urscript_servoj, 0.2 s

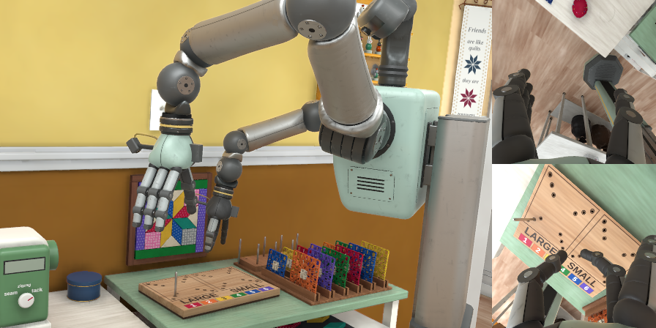R joints 89 39 -108 95 -58 0 -141, 562 -159 141, 9 21 -97, 29 -94 -18, 20, tips 0 -20 145, 23 101 131, 0 18 147, -23 102 129. L joints 12 124 -7 130 -71 29 -141, 341 444 383, 0 0 -100, 0 -100 0, 126, tips 0 76 145, 23 -74 147, 0 -74 147, -23 -74 147. Torso joints 828. Base. Camera -208 1371 635, 40 -91 -14, -91 -41 8
servoj([1.5484, 0.6816, -1.8859, 1.6639, -1.0099, -0.0069, -2.4559]) # right
rq_move(215) # right
set_thumb([0.000, -0.020, 0.145]) # right
set_index([0.023, 0.101, 0.131]) # right
set_middle([0.000, 0.018, 0.147]) # right
set_ring([-0.023, 0.102, 0.129]) # right
servoj([0.2060, 2.1697, -0.1308, 2.2625, -1.2457, 0.5093, -2.4678]) # left
rq_move(0) # left
set_thumb([0.000, 0.076, 0.145]) # left
set_index([0.023, -0.074, 0.147]) # left
set_middle([0.000, -0.074, 0.147]) # left
set_ring([-0.023, -0.074, 0.147]) # left
set_torso([0.828])
set_base([0.000, 0.000, 0.0000])

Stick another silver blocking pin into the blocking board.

servoj([1.5589, 0.7992, -1.8998, 1.7232, -1.0253, -0.0340, -2.4609]) # right
rq_move(214) # right
set_index([0.023, 0.103, 0.129]) # right
set_middle([0.000, 0.017, 0.147]) # right
servoj([0.2044, 2.1697, -0.1295, 2.2625, -1.2455, 0.5085, -2.4671]) # left
set_base([0.000, 0.000, 0.0002])
